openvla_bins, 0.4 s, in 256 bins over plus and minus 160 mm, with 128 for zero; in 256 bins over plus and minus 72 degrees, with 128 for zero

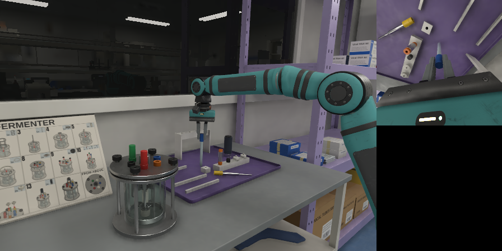R 61 50 1166, -2 98 19, -99 -5 15, 17. Base. Camera 1212, 2 -98 -19

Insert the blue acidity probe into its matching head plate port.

122 114 110 128 128 128 0 128 128 128
